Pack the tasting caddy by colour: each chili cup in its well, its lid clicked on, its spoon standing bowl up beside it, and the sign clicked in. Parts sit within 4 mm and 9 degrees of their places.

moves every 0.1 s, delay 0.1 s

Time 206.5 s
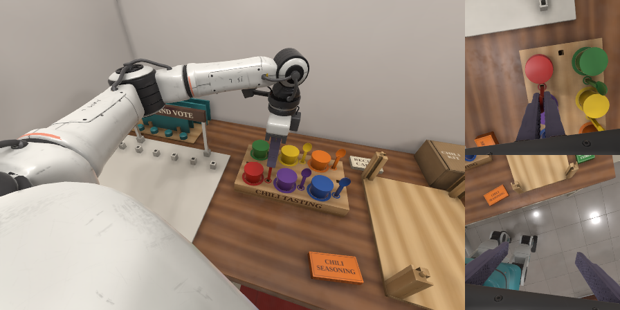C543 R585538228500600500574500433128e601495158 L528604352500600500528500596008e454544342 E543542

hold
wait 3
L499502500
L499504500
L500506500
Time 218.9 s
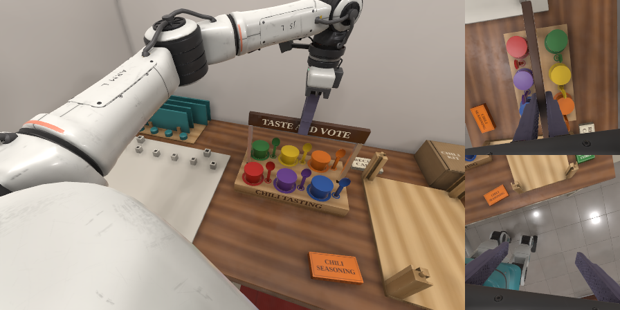C543 R585539228500600500574500433128e601495158 L548582362499600500528500596014e478525337 E543542

L500505500
L500505499
L500506500
L500504500
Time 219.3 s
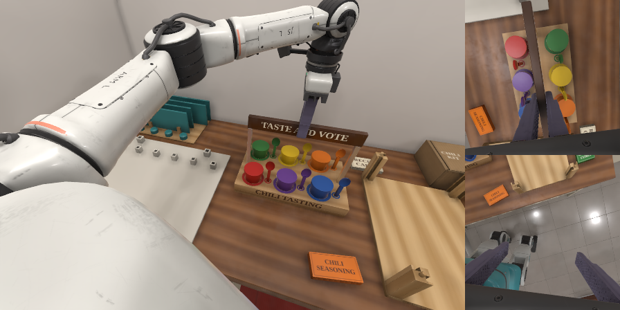C543 R585539228500600500574500433128e601495158 L548585362500600500528500596014e478527337 E543542

hold
hold
L500504500
L500509500
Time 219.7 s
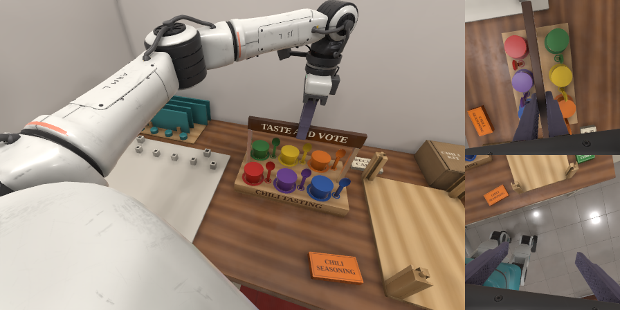C543 R585539228500600500574500433128e601495158 L548586362500600500528500596014e478527337 E543542

L499510500
L500508500
L500508500
L500508500
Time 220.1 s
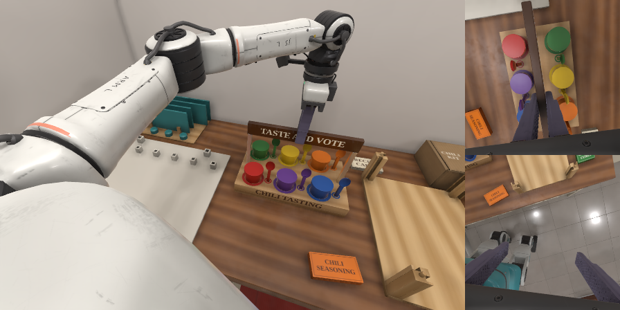C543 R585539228500600500574500433128e601495158 L548590362500600500528500596014e477529338 E543542

L500511500
L500514500
L500514500
L500515501
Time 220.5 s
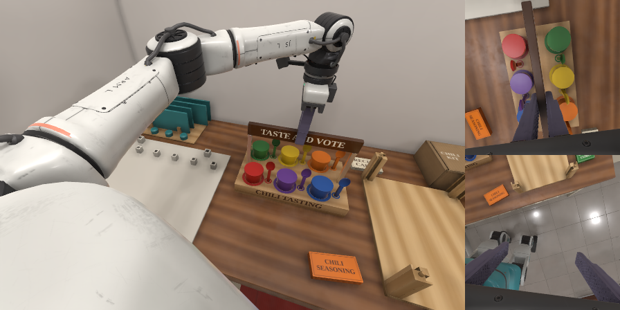C543 R585539228500600500574500433128e601495158 L548590362500600500528500596014e478530338 E543542

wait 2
L499509501
L499504501
L500500501
L500497501
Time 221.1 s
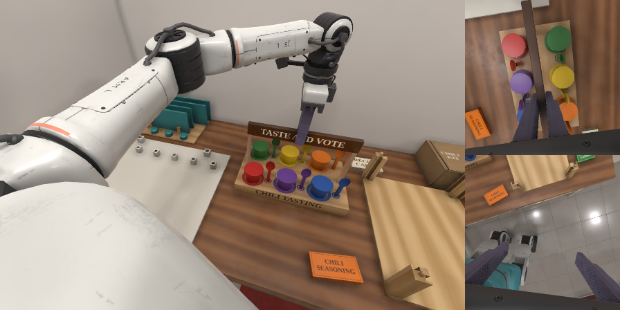C543 R585539228500600500574500433128e601495158 L548590362500600500528500596014e477529338 E543542

L500496501
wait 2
L500498501
L500500501500500501516
hold
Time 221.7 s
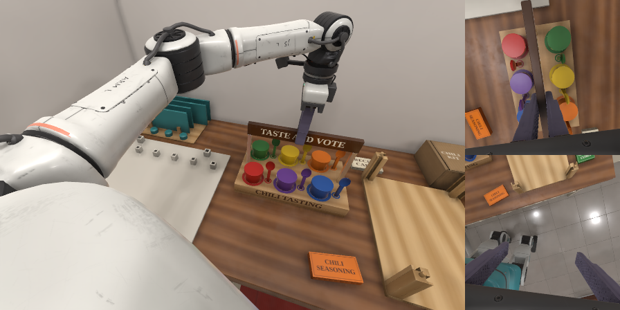C543 R585539228500600500574500433128e601495158 L548590362500600500528500596014e477529338 E543542

hold
hold
hold
hold
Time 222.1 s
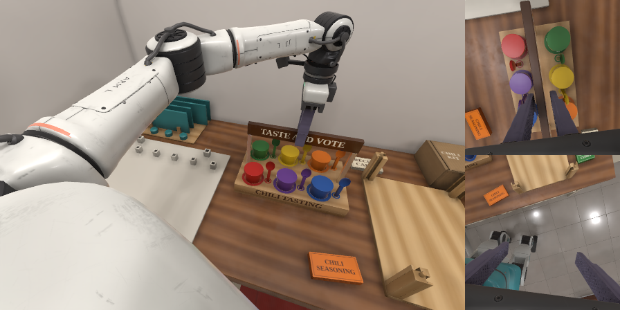C543 R585539228500600500574500433128e601495158 L548590362500600500528500596030e477529338 E543542

hold
hold
L500490500500500500540
L499478498500500500540
L494467493500500500540e494483499
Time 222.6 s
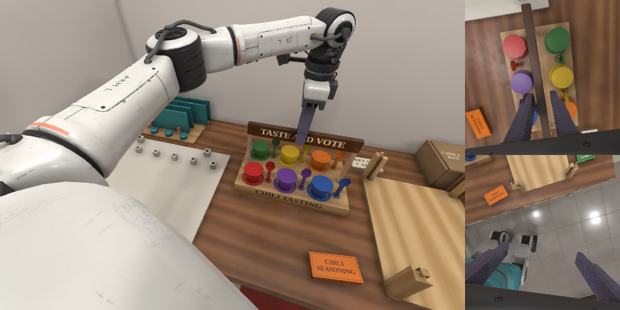C543 R585539228500600500574500433128e601495158 L548587362499600500528500596030e478529337 E543542

L487463487500500500540e484478500
L476469477500500500540e472485505
L466480467499500500540e461494508
L463487463499500500540e458496506
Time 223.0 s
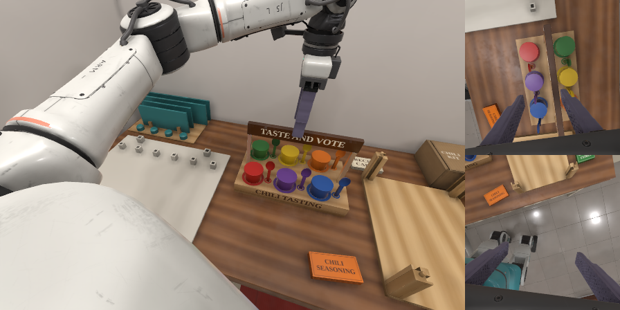C543 R585539228500600500574500433128e601495158 L538572352500600500528500596070e466521339 E543542

L464490464499500500540
L472493471499500501540
L481495480499500501540
L490498490499500501520
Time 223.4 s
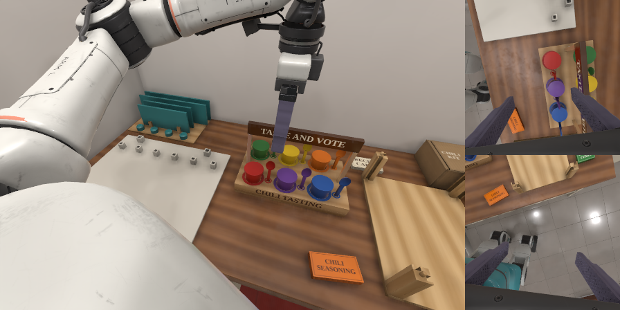C543 R585538228500600500574500433128e601494158 L527569340500600501528499596119e455520340 E543542

hold
hold
hold
hold
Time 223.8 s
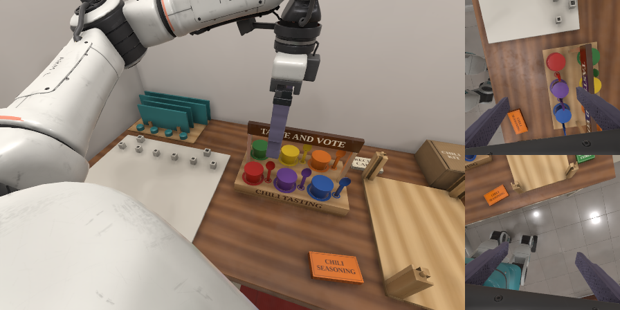C543 R585538228500600500574500433128e601494158 L525568339499600500528500596128e452519340 E543542

hold
hold
hold
hold
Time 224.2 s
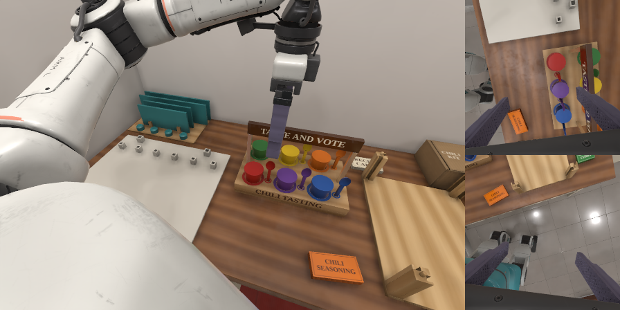C543 R585538228500600500574500433128e601494158 L525568339499600500528500596128e453519340 E543542

hold
hold
hold
hold
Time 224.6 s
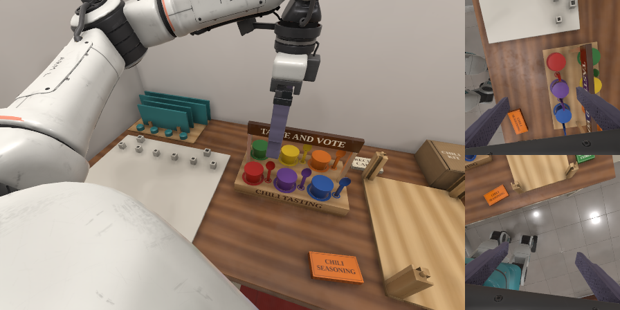C543 R585538228500600500574500433128e601494158 L525568339499600500528500596128e453520340 E543542

done
